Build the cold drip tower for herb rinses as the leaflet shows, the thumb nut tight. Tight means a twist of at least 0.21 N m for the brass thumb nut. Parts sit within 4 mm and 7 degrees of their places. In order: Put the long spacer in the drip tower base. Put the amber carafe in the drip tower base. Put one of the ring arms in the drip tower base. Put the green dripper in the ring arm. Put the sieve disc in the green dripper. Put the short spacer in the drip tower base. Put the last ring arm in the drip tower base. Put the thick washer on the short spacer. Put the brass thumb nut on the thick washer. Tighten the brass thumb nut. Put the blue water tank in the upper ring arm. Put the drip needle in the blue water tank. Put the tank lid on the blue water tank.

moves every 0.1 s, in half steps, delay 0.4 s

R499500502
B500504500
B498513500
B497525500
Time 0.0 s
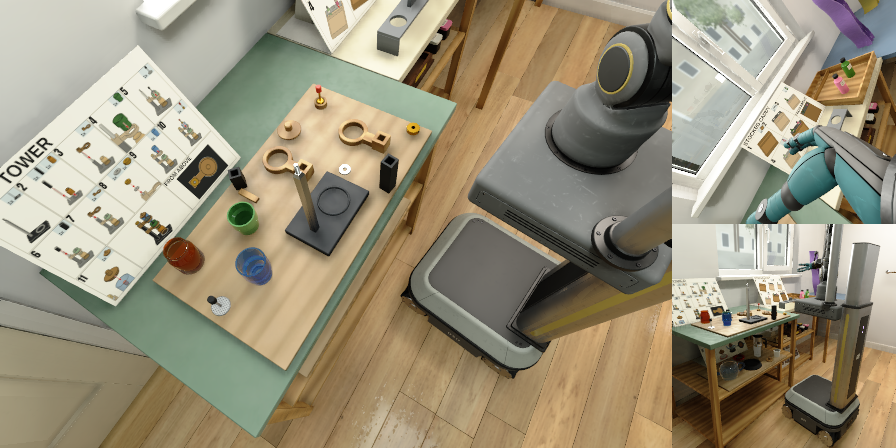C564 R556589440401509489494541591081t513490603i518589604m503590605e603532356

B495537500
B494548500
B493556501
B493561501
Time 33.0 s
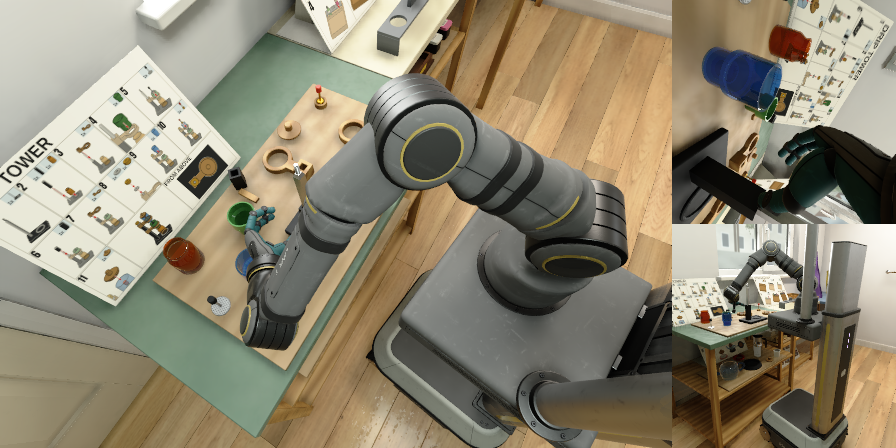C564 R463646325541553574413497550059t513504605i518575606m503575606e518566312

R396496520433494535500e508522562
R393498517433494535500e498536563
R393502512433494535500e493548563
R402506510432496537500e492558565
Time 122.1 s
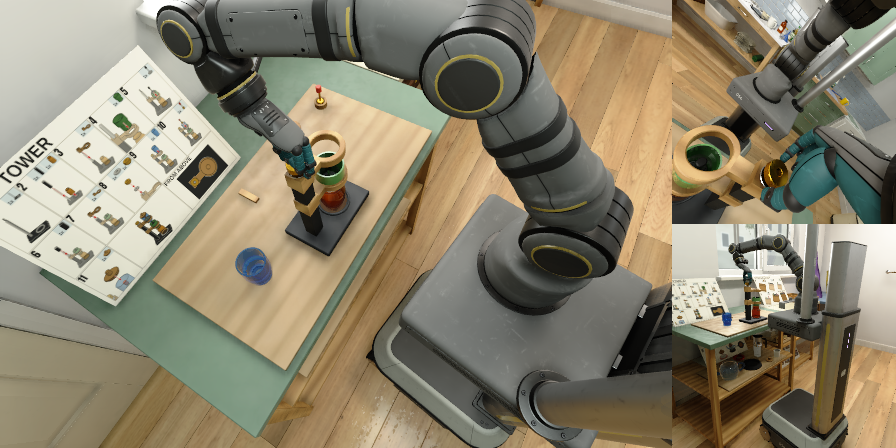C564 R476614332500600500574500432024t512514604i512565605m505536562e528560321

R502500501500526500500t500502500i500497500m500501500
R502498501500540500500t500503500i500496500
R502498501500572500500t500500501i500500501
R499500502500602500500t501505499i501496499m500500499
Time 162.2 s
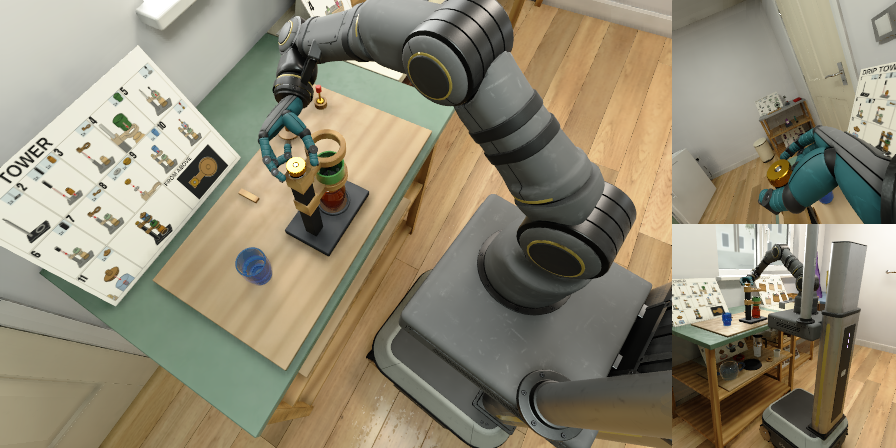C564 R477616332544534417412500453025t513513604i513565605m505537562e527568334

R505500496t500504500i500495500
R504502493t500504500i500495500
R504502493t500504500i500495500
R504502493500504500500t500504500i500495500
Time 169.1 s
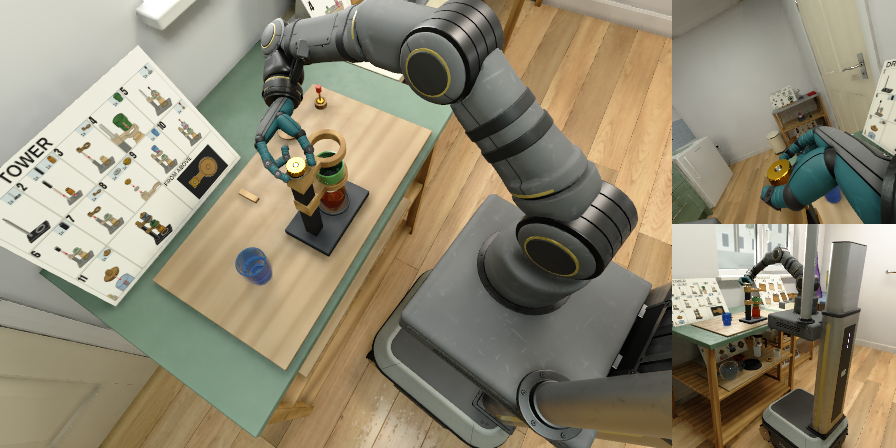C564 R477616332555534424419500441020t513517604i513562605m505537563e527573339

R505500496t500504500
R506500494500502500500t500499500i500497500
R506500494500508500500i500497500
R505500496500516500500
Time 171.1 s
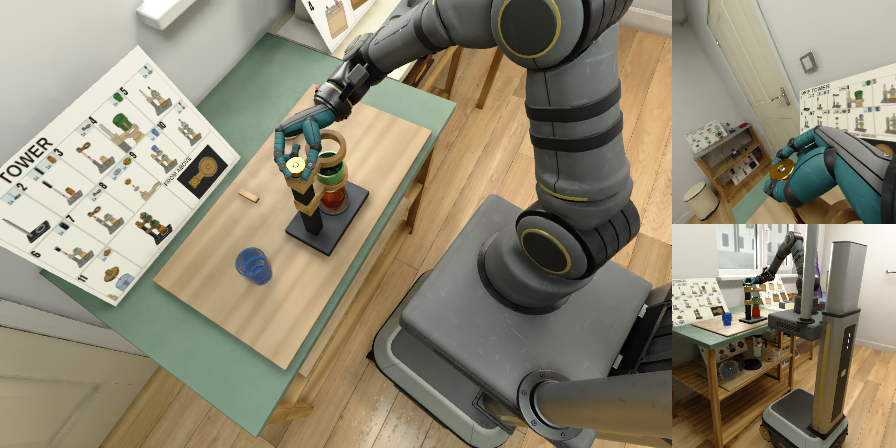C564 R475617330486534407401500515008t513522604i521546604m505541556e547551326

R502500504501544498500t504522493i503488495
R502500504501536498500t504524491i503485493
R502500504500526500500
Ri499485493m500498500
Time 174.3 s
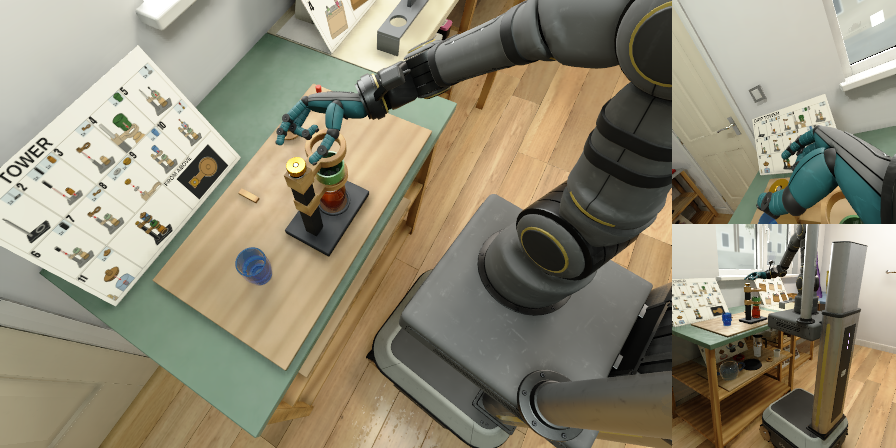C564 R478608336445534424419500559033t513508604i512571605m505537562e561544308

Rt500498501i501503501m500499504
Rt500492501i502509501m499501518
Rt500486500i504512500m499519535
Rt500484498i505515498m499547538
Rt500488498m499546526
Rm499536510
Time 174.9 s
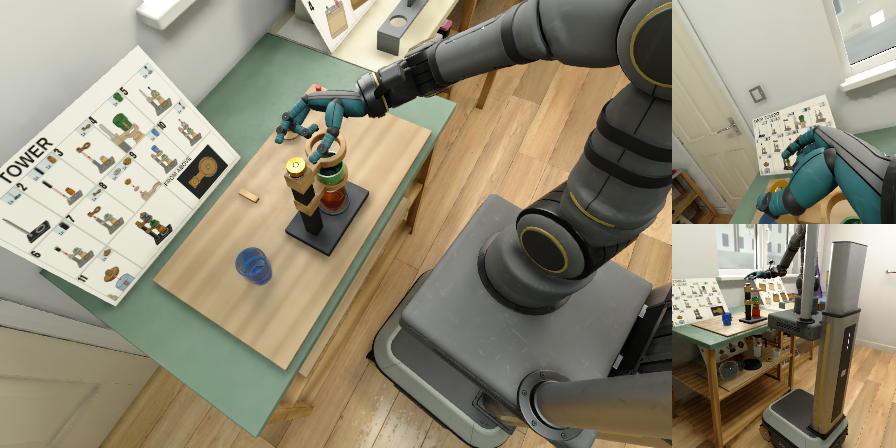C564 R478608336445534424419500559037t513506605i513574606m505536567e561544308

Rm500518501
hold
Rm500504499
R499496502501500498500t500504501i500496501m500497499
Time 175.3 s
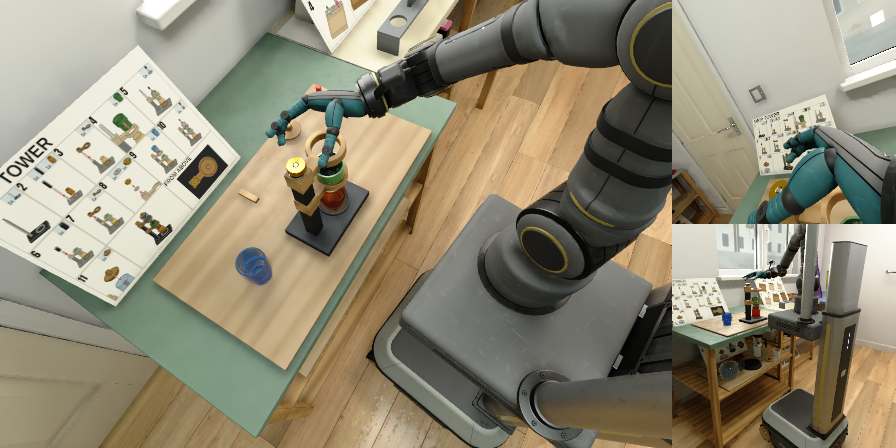C564 R478608336445534424419500559081t512490603i518589604m503581606e561544308

R495480509508504493500
R488458516518508485500
R479434525529514473500
R467422525539520465500
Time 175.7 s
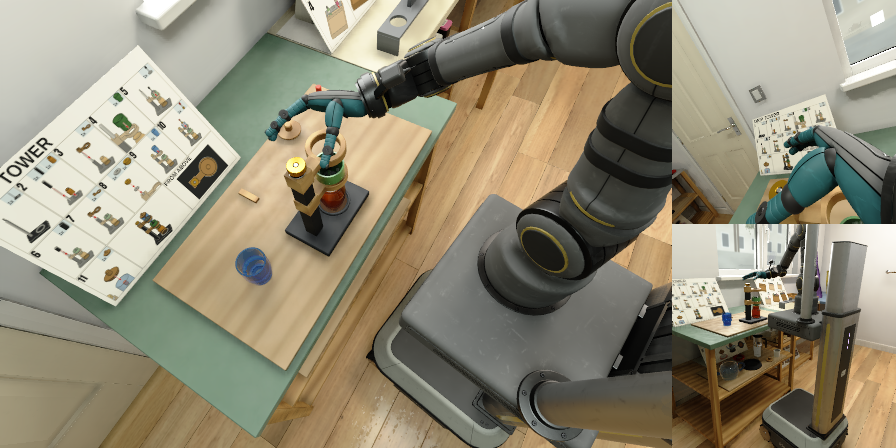C564 R478608336445534424419500559081t512490603i518589604m504589605e561544308

R451448497542528464500
R437488461538530467500
R431534428529530473500
R434564411521528480500
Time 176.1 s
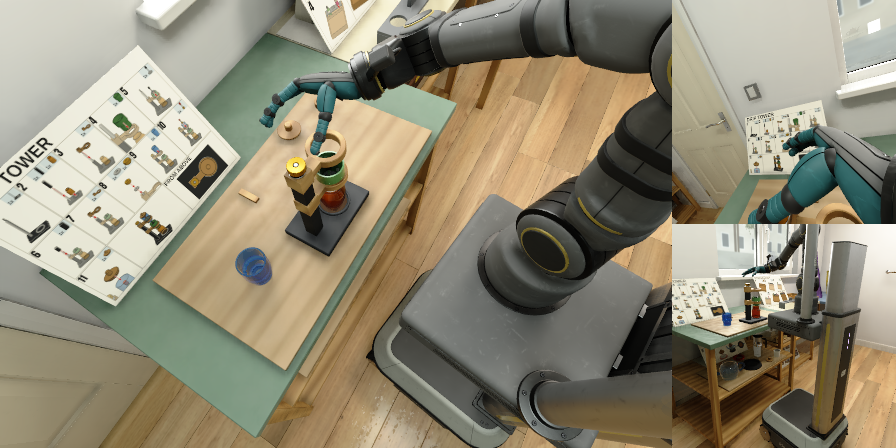C564 R475599339446552434423502564080t512493604i518585605m504586605e566543300

R441586403514524487500
R447600404509524492500
R456612412505524496500
R464622426501526498500
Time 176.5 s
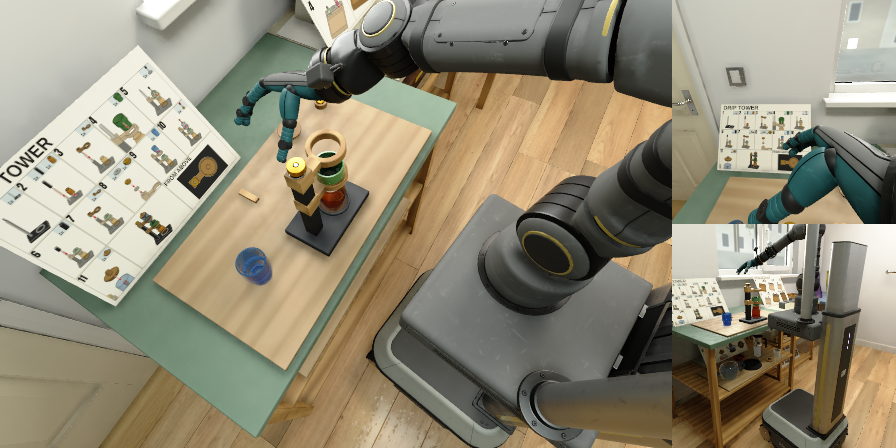C564 R464602330448572455436501577080t512493604i518585605m504586605e569543293

R481632449498526503500
R494638474496528511500e391528603
R505634491493526517500e385548614
R511622502491522520500
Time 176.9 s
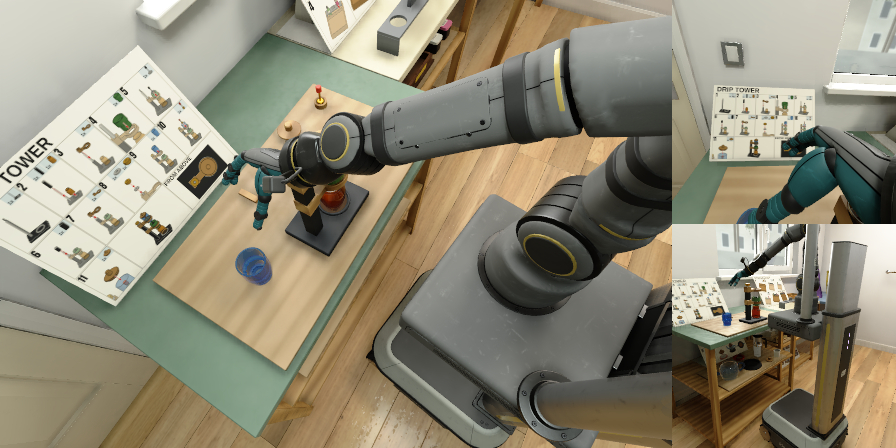C564 R456621315445576465447501585080t512493604i518585605m504586605e561543298

R508598502493516517500
R499572502496510511500
R496542500
hold
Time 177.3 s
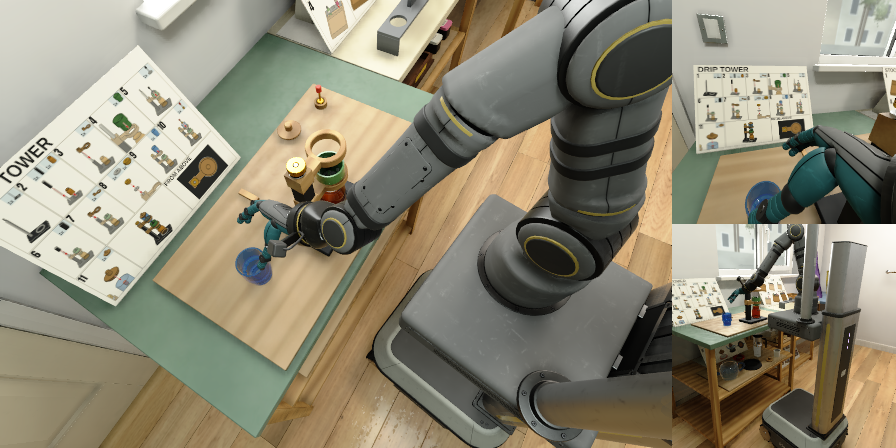C564 R455644312435571472461500592080t512493604i518585605m504586605e542550316

R501506503500502500500
hold
hold
hold
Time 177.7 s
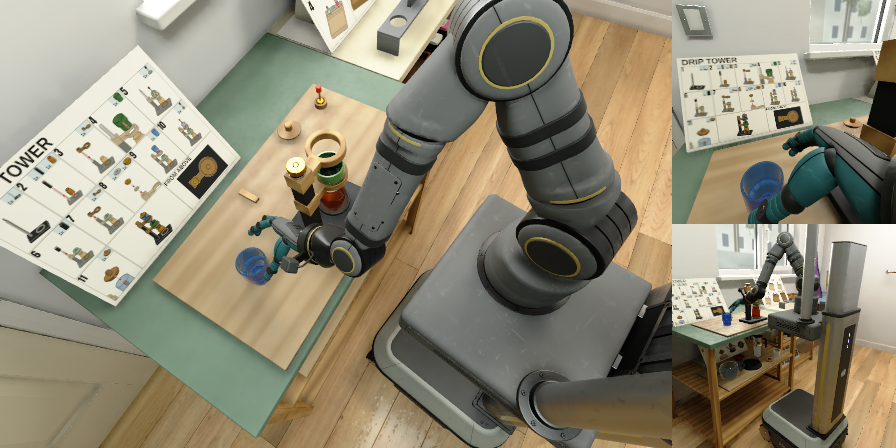C564 R455653312430567474465500594080t512493604i518585605m504586605e533558324

hold
R488514497
R476528493
R469540489
R471540490
R481528493
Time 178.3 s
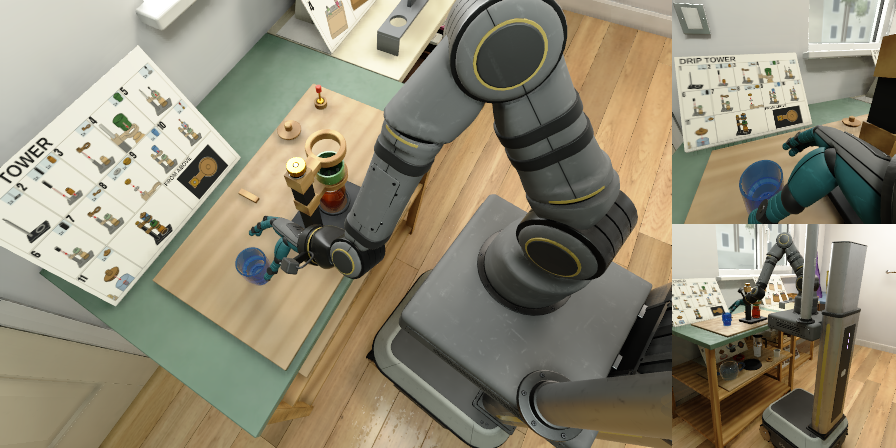C564 R455654312430567474466500594080t512493604i518585605m504586605e532558324

hold
R497504501
hold
hold
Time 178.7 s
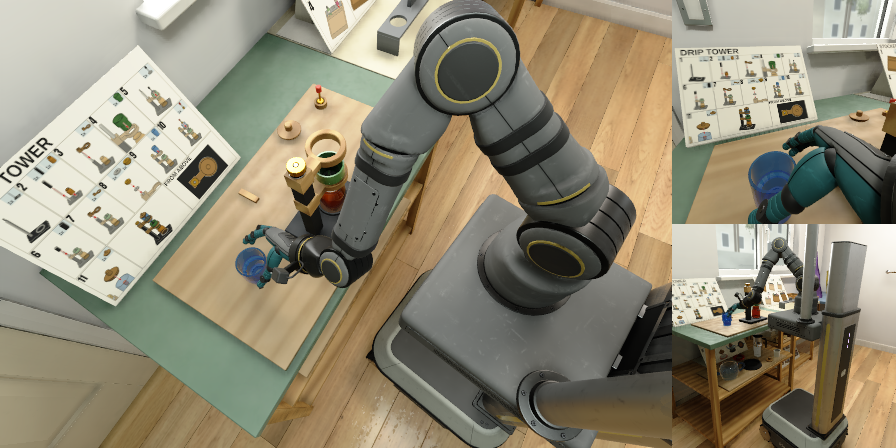C564 R450661310430567474466500594080t512493604i518585605m504586605e525565326

hold
Rt500507500i500493500m500494500
Rt500513500i500488500m500488500
Rt500513500i500488500m500487500
Rt500513500i500488500m500487500
Rt500504500i500497500m500499500
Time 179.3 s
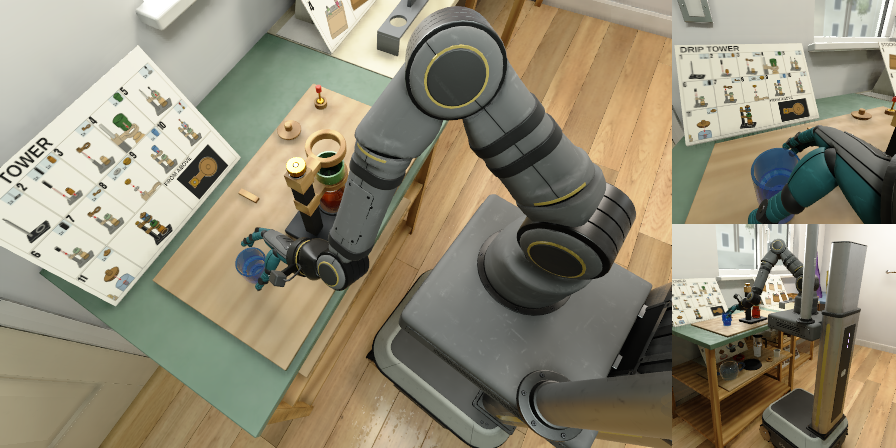C564 R449661310430567474466500594079t512493604i518585605m504585605e524566326

Rt501509500i500494500m500498500
Rt501517499i499490500m500496500
Rt501521498i499487499m500494499
R502488501m500494499
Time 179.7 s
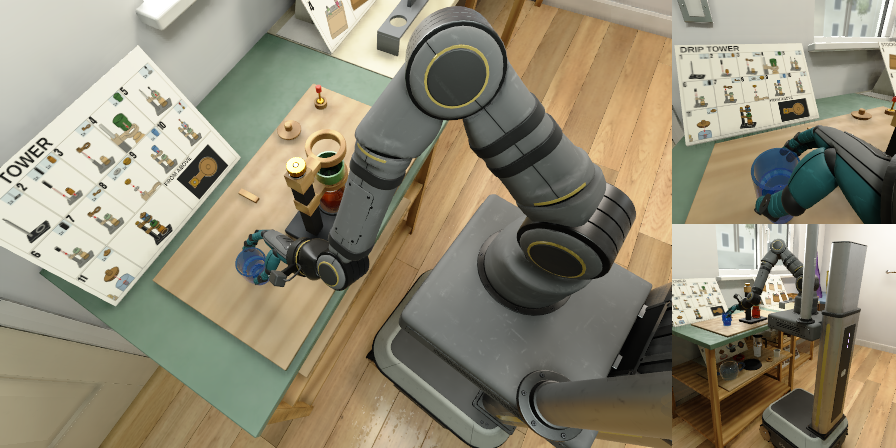C564 R449661310430567474466500594054t513506604i518572605m504572605e524566326

R501466503t501521498i500486499m500493499
R503434506
R507402511500498500500
R511378518
R514364520
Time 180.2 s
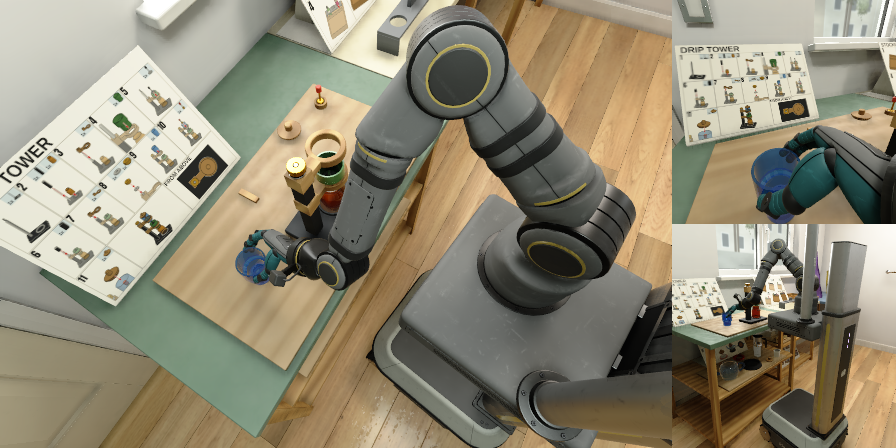C564 R449659310430567474466501594052t512507605i517571605m504572605e525564325

R515356522500498500500
R515354525500496500500
R518354529500492500500
R523356536502488501500
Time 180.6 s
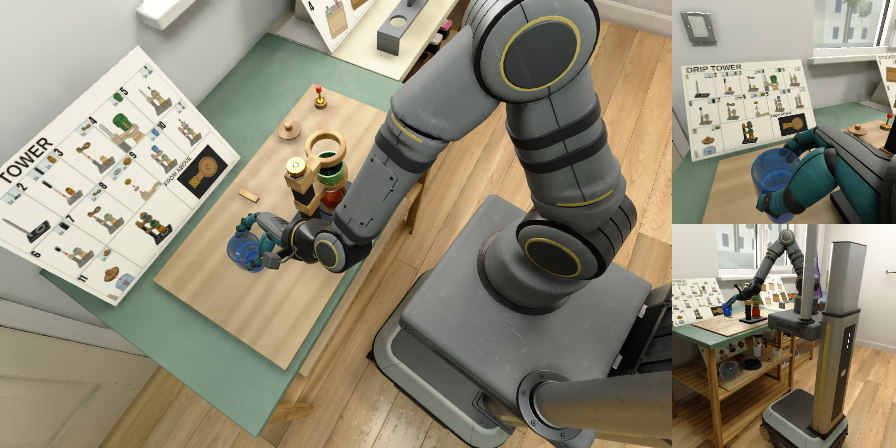C564 R451641313431567474465501594052t512508605i518571605m504572605e541550316

R528366544502482501500
R534386552499474502500
R539404560500468500500
R550424578498456499500
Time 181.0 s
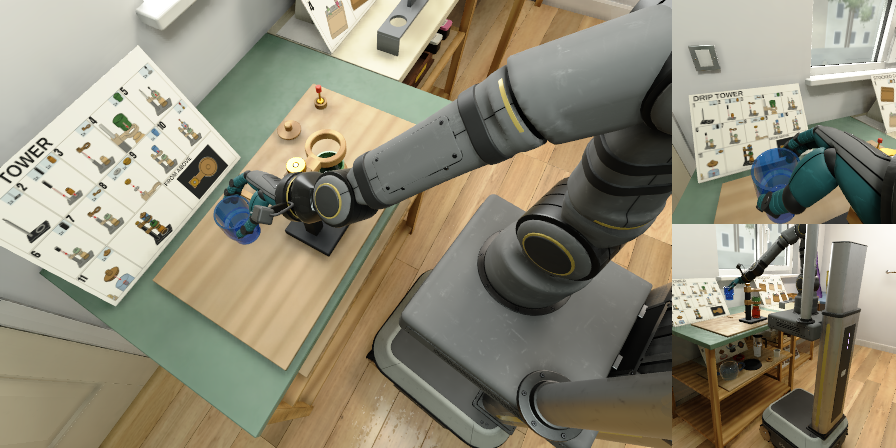C564 R454616318432567471462501592052t512508605i518571605m504572605e562543296

R563442599500444500500
R580468609499434502500
R593494610501430503500t503520497
R597522591499436502500
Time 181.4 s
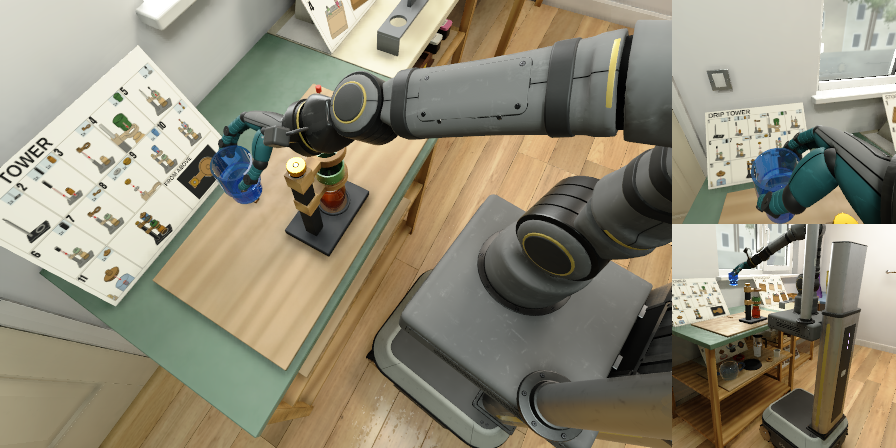C564 R460599327438567460446500584052t512508605i518571605m504572605e571544290

R596546570500448500500
R576558544498464499500
R552556526498478499500
R528540512498488499500
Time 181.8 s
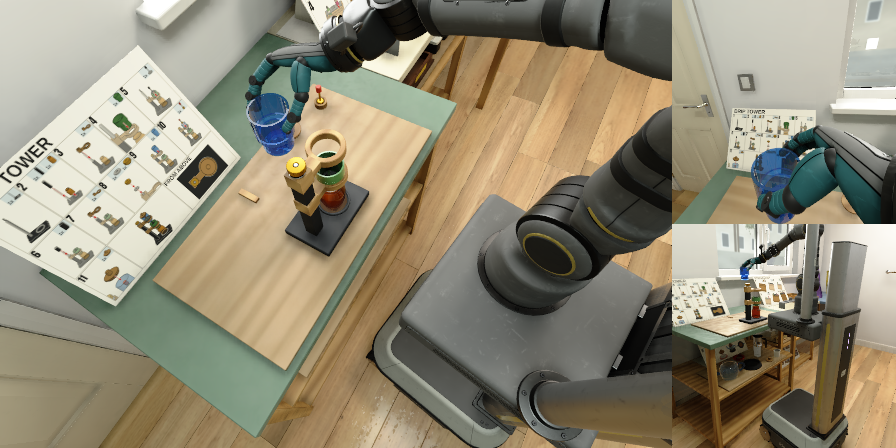C564 R476595344457567439418500557052t513508605i518571605m504572605e566543301

R511522504
hold
hold
hold
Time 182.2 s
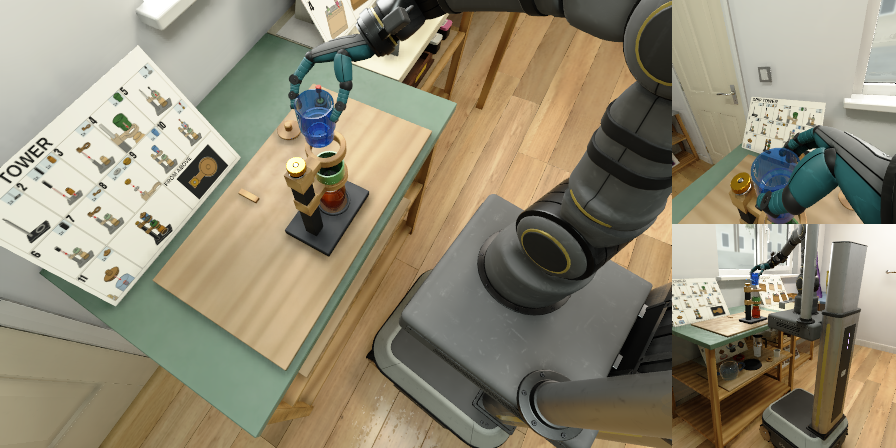C564 R486604349468567433410500543052t513508605i518571605m504572605e561544309

hold
R500508500
R500518500502500501500
R500530500
R500538500
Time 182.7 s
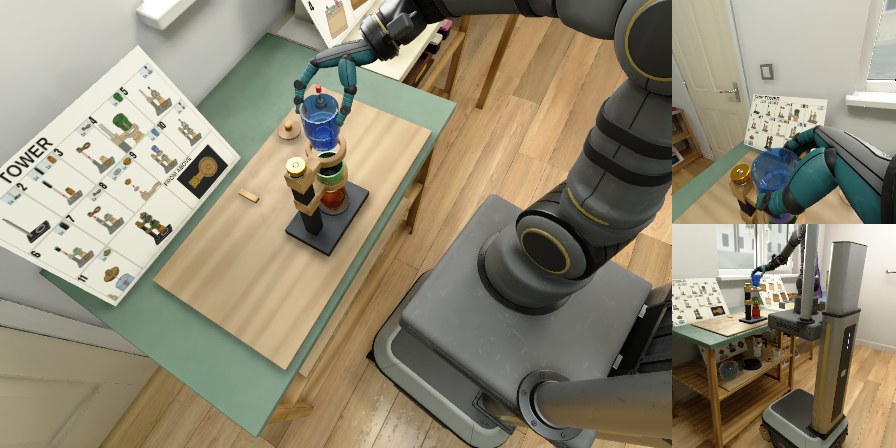C564 R487605349469567432409500542052t513508605i518571605m504572605e561544310

R499538502t500520497
R499536502
R499530502
R499520502
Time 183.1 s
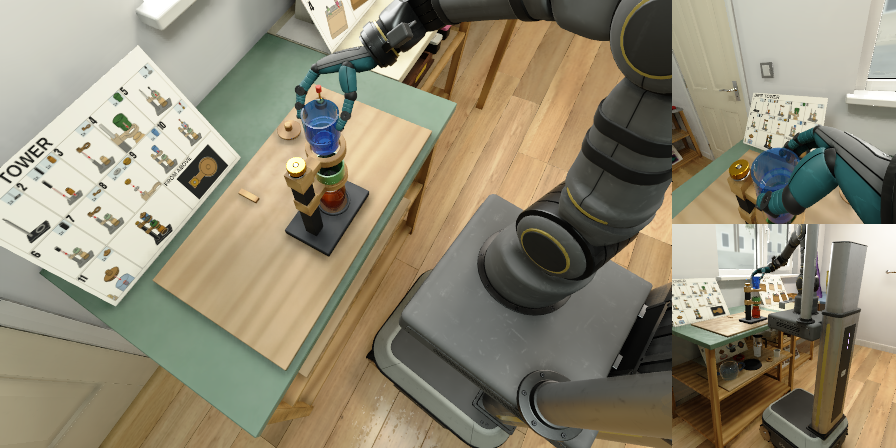C564 R487610349469567433409499542052t513508605i518571605m504572605e560544311

R498510503
hold
hold
hold
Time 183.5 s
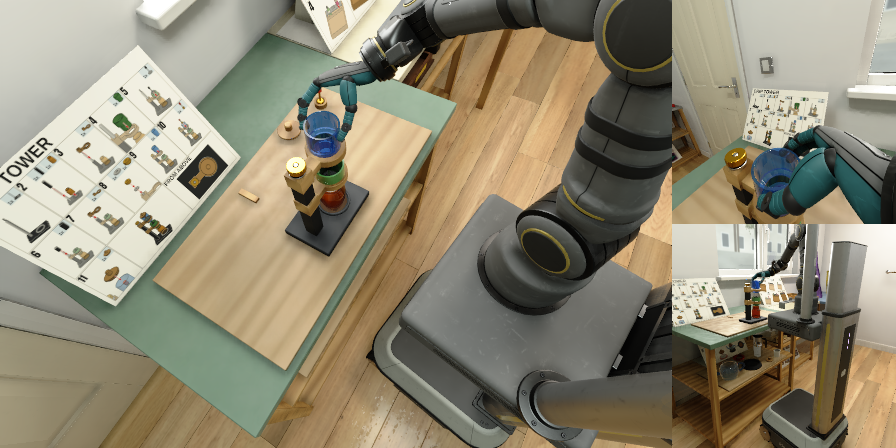C564 R487615349468567433409499542052t512508604i518571605m504572605e558545313

R500502500499500502500t500510500i500493500m500497500
Rt499500500i500500501m500499500
R500502500497500501500t500499500i500501500m500501500
Rt500499500i500502500m500502500
Rt500498500i500502500m500503500
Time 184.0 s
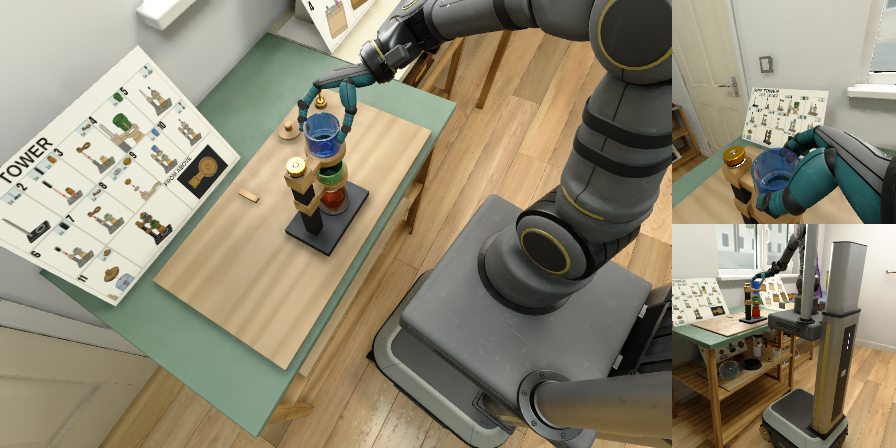C564 R487616349468567433409499542052t513507604i518571605m504572605e558545314

R501498503t500498500i500503500m500503500
R505490512t500491500i500508500m500508500
R509480524t500491500m500508500
R515470534t500493500m500505500
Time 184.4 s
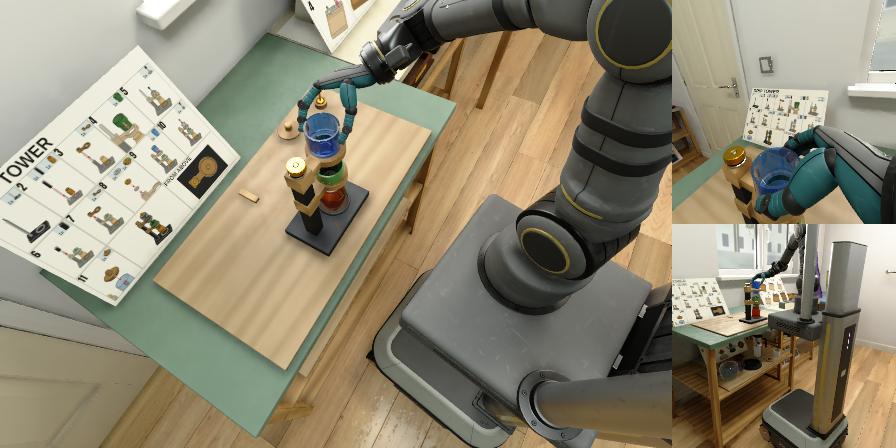C564 R487616349468566432409500542056t513505604i518574606m504574605e558545314

R518466541m500502500
R517466538
R514472531502500501500
R509482521
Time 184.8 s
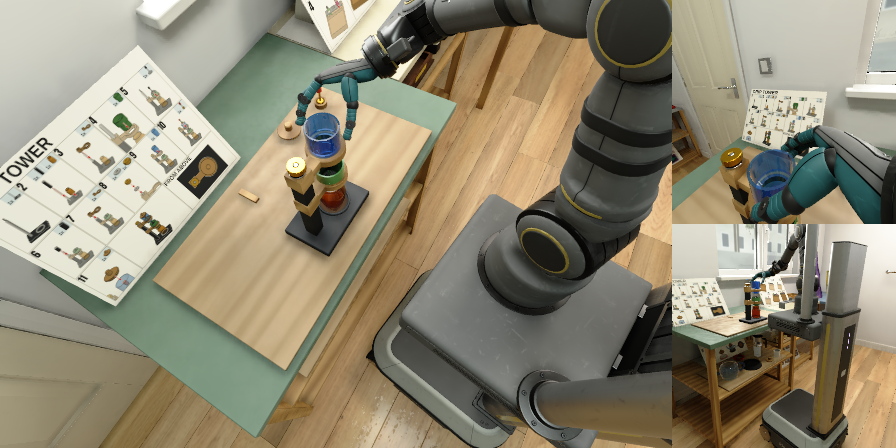C564 R488613352468566432409499542073t513496604i518582606m504582605e558545315

hold
hold
hold
R500500500
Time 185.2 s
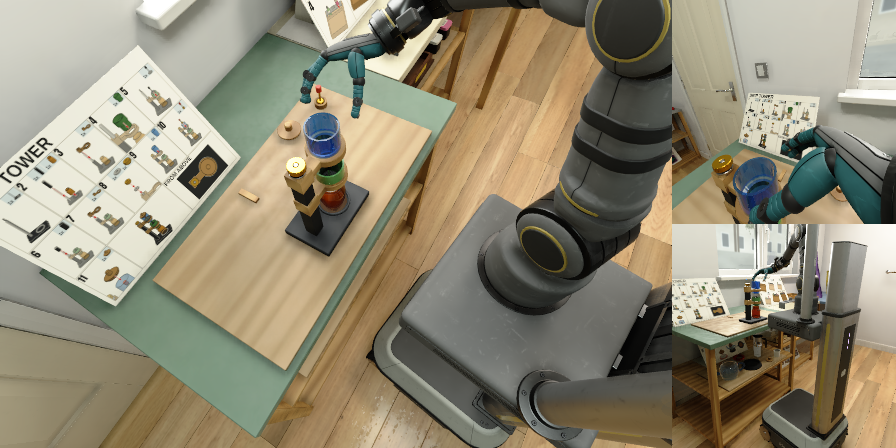C564 R490608358468566433409499542074t513496605i518582606m504582605e558545316

hold
Ri499501500m500499500
Rt500499500i498503500m500488498
Rt500496500i497505499m500466486
Rt500494499i496505498m501460470
Rm502467460
Rt500497499
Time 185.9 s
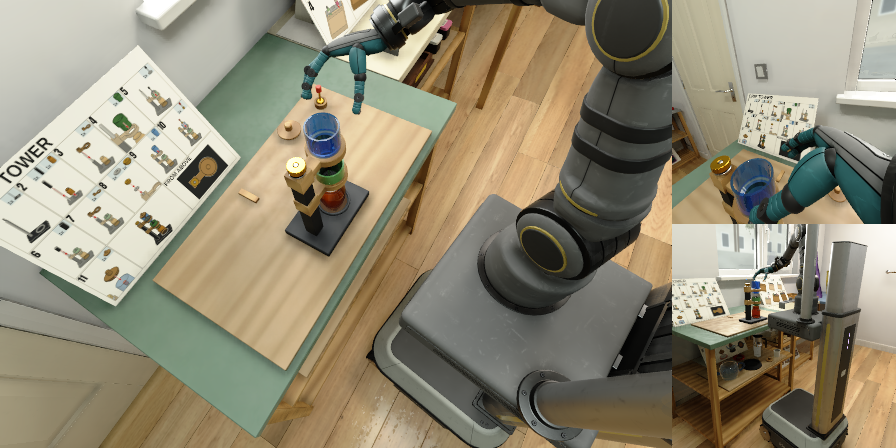C564 R491608358468567433409499542073t513496605i517583606m504580605e558545316

Ri499503499
Rm500499495
hold
Rt500503501i499499500
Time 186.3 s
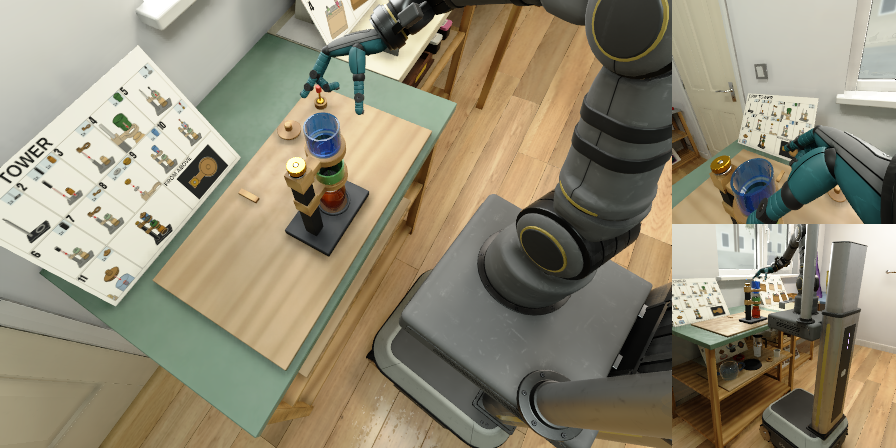C564 R491608358468567433409499542058t513490603i514585605m505538567e558545316

R498506511502500497500t500510501i499493501
R497516529507502495500t500516501i500489501
R492534553513504494500i500487500
R490552577519506490500t500511500i500488500
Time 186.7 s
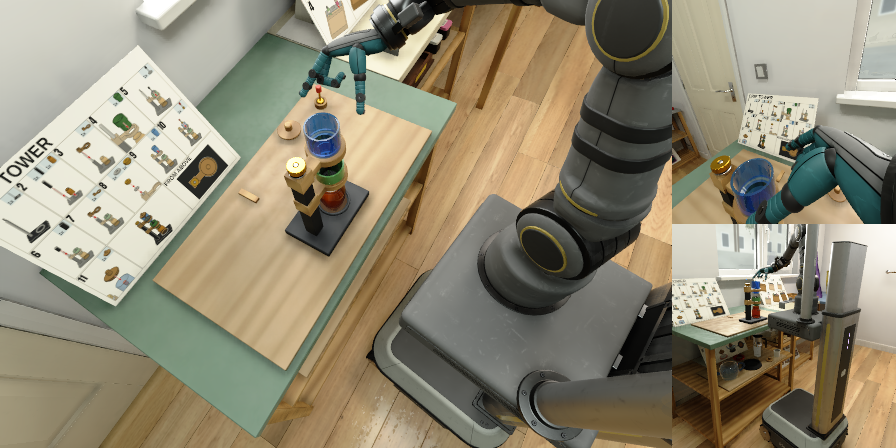C564 R491608358468567433409499542060t513490603i513588604m505537563e558545316

R486568596523508488500t500511500i500488500
R486578608527508486500t500507500i500494500e469536570
R485582614527510486500t500505500i500495500
R484584618530510485500t500503500i500496500
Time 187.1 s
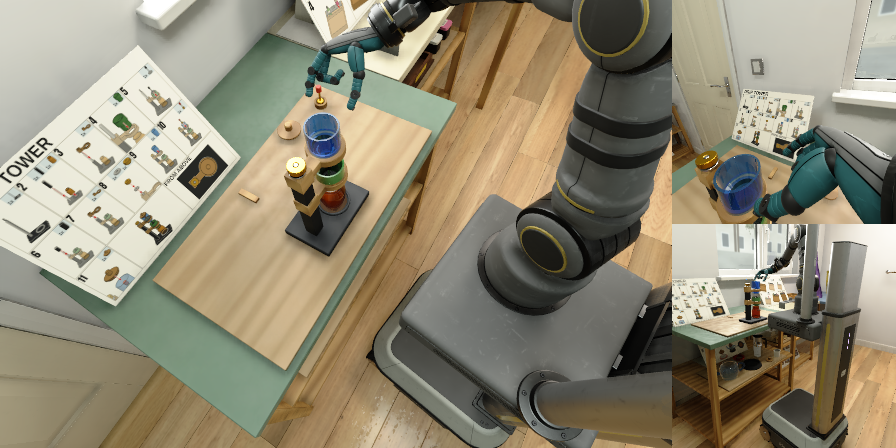C564 R490613365469572437410499543037t513505604i513574605m505537563e555547321

R482582619531512483500i500496500
R479582620534514481500t500499500i500499500
R474580617538516478500t500505499i500494499m500500499
R470580615540518475500t500502500i500499500m501500500
